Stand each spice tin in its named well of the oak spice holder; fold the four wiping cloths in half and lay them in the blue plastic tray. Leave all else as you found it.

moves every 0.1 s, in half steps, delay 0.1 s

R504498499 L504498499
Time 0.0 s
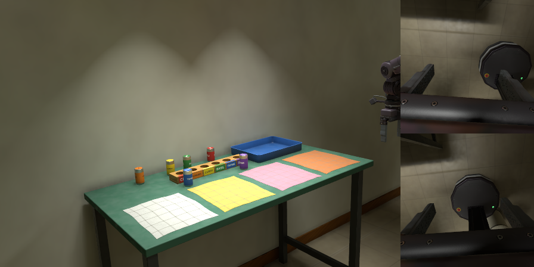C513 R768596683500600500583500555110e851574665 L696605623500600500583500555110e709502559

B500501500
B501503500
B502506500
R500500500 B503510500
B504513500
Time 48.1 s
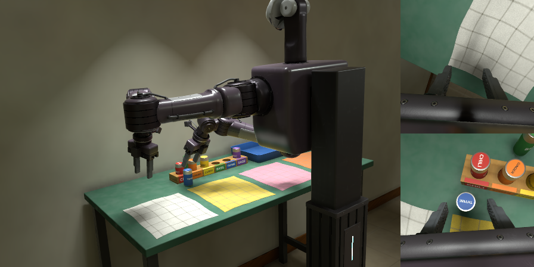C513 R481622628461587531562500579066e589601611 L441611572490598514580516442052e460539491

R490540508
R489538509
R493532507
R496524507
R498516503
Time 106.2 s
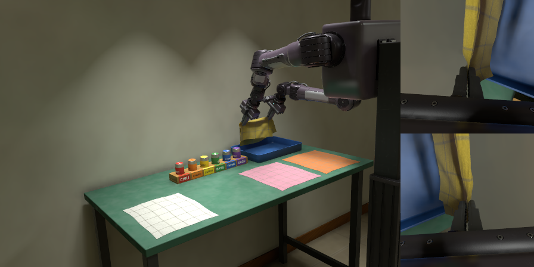C513 R592605767468582548455443568003e670568672 L553605741468582548545557432002e566518638

R502504497 L500502493
R503510495 L501508491
R506518492 L502518489
R506524492 L503526488
R505530489 L506530487
R506532487501502498500 L507530486
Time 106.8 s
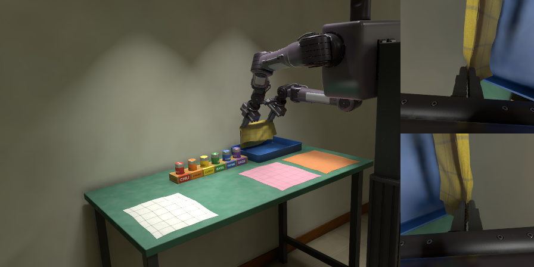C513 R593610766468582548455443568003e671570671 L553610740468582548545557432002e567522638

R509532487 L507532483
R510530485 L507530483
R509528482 L509530479e511514502
R511528481500500500500 L509528479498500499500
R512526482498500499500 L511524481
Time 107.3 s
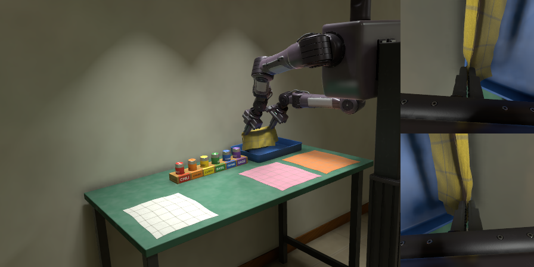C513 R595619762469582548455443569003e674572668 L556619736468582548545557432002e567525637

R512528482 L512526479
R513526480 L513528477
R514526478 L511526476498500499500
R514524478498500499500 L511524476
R514522478 L514524476498500499500
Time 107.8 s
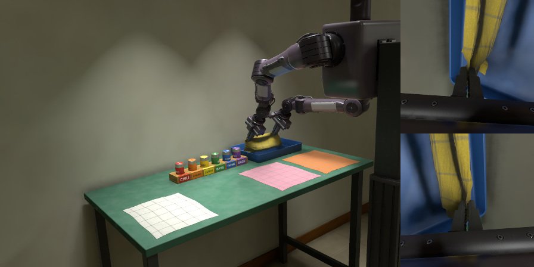C513 R599627757469583547454444569003e677575664 L559627731469583546546556431002e566529636

R516522477499500497500 L515524474
R515524474499500497500 L513522473498500499500
R515522474498500499500 L513522473
R517520475498500499500e503508485 L515520474498500499500
R518518473497500498500 L516518472497500498500
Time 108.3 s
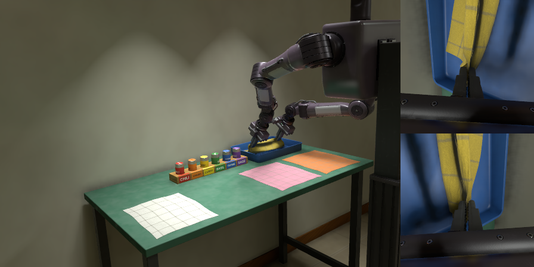C513 R603634751470584545453446570003e681578659 L564635724471584545547554430002e564532634

R519518472 L517516471
R518516473498500499500 L517516471498500499500
R519516472497502498500 L517516471496500499500
R518512473 L516512472
R516510477498500499500 L514510476498500499500
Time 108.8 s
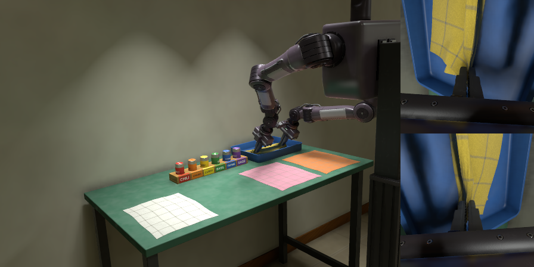C513 R608639744472586543453449572003e685580654 L568639717472586542547551428002e563533632

R509508482 L508506481e500502500
R507504490 L505504489e505500503
L502500494
hold
R501498498 L499498497
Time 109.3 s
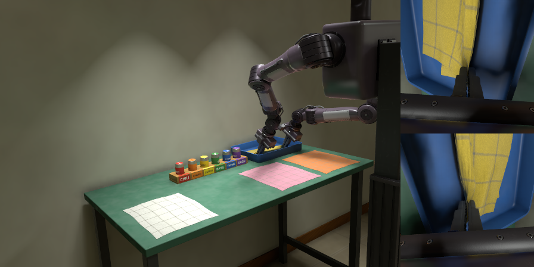C513 R609641741472586542452450572003e687581653 L570641715472586542547551428002e562533632

hold
hold
R501498498499500497521 L499498497500500500522
hold
hold
hold
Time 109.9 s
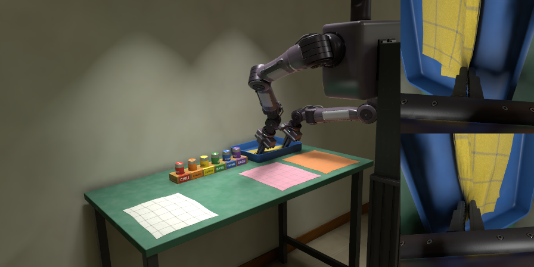C513 R609641741473587542452450572021e687581653 L569641715472586542547550428006e562533632

R499498497
hold
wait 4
L501498498
L503498499
hold
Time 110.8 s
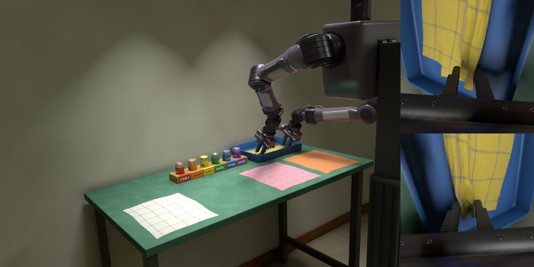C513 R609641741473587542452450572024e687580653 L570641715472586542547550428024e562533632

hold
L499498497
hold
R502494494 L502494494
R505488489501500503500 L505488489
R510484485 L507482486498498499500
R512480482500500500503 L508478481498498499503
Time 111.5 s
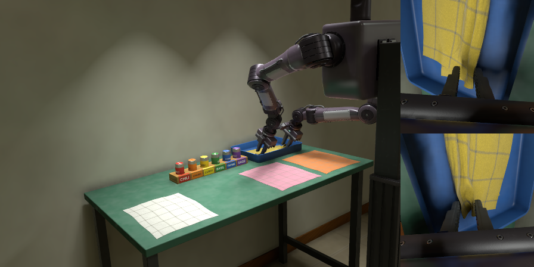C513 R610639740472586542452450572024e688581651 L571639714472587541548550428024e561532631

R511474481498500499500 L511472481498500499500
R511468481497500498506 L512468479497500498506
R513464480493500496500 L511464481493500496500
R513458480492500494508 L512458482492500494508
R517452482490500493500 L508454477490500493500
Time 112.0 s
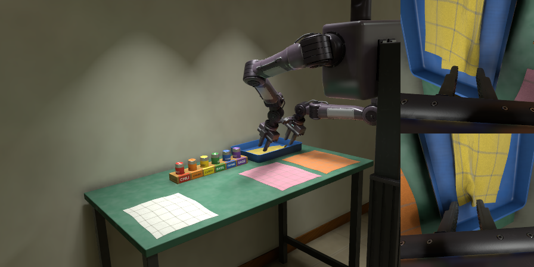C513 R614629734475589537451455575038e691582648 L574628708476590537550544425038e555527629

R523450484488500492514 L505450472488500492514e483468496
R531448487487500491500 L499448466487500491500e480462494
R534446489485500490511 L497446462485500490511e476468486
R534448492485500490500 L494448462485498490500e478472486
R530456491488500492503 L492456468487500491503
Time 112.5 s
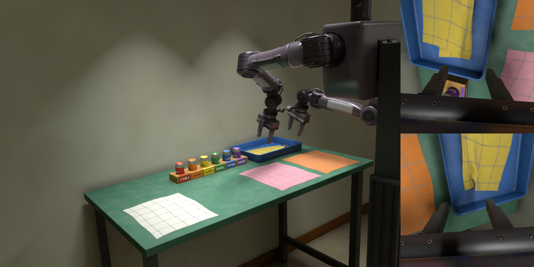C513 R622615732483595525448470580066e686582647 L573614699484595525553530421066e549517626

R522470493492500494500 L496470478490500493500
R512480496495500497500 L498480484
R507490497 L500490493498500499500
L499496497
hold
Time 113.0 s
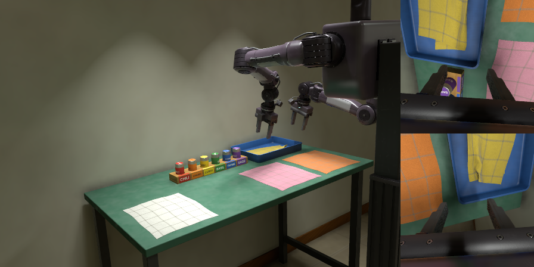C513 R625611731485596522447473580066e684582647 L573611697486597521554526420066e546515624

hold
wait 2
R494504506500502500494 L498506506502502501494
R484512516502504501479 L495514518503504502478
R470526530508506503500 L490528537507506504500
R458538542509508504463 L486538553510506507461
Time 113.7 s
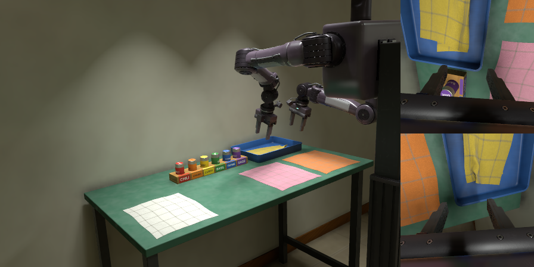C513 R621615735485596525449471581051e684581651 L571615702485596524551529419054e549517626

R452542547510508507500 L485544562510508507500
R449542550512508508475 L484544564513510506471
R449542550513508506500 L484544564513510506500
R452540547511510505486e463476540 L484544559513510506487
R456542540510508507500 L488542550511508505500
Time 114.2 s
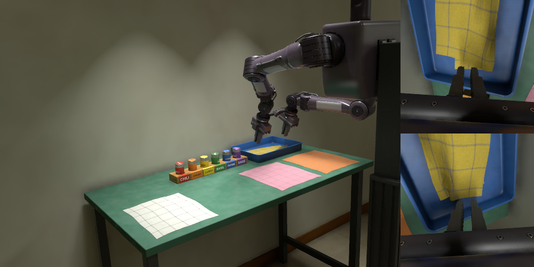C513 R608627749482592535458461582000e679576662 L567627720482592535542540418000e559526633

R464540532508506506500 L490540537508506506500
R480536515 L496536521
R492532504 L500532507
R499530497502500501500 L501528498
R499524497 L500524493
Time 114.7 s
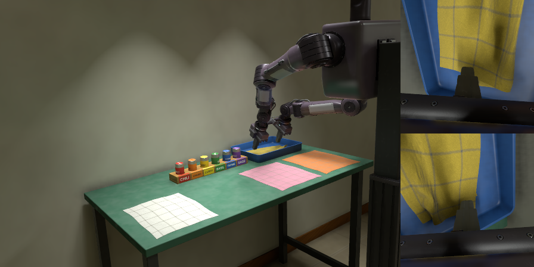C513 R602638754481590539461457581000e674573666 L565638726480590539539543419000e569534635

R499516497 L501516496
R499508497 L501510496
hold
L501498496
hold
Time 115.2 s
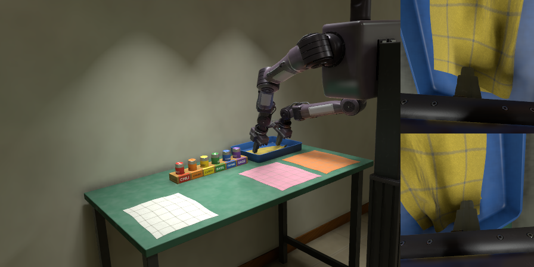C513 R602641754481590539461457581000e673573666 L565641726480590539539544419000e571536635

hold
hold
hold
R501498498
L500496493
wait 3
